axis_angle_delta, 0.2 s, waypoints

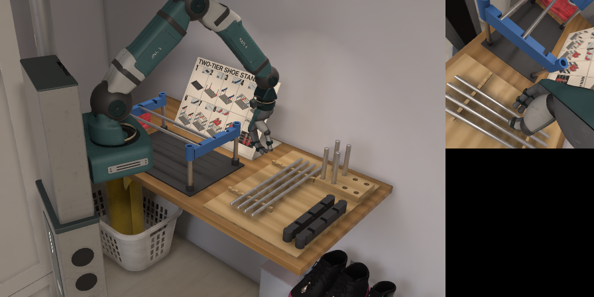R 541 -56 142, 12 -59 -80, -16 78 -60, 18, tips 15 30 124, 24 63 125, 6 64 125. Base. Camera -290 -1240 929, 43 76 -48, 88 -48 2

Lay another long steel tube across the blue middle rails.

position: 0.3 -0.4 -3.3; rotation: 0.00 0.00 1.00 7.5; gripper: 1.8; thumb: 0.0 0.0 0.0; index: 0.0 0.0 0.0; middle: 0.0 0.0 0.0
base: 0.0 0.0 0.0
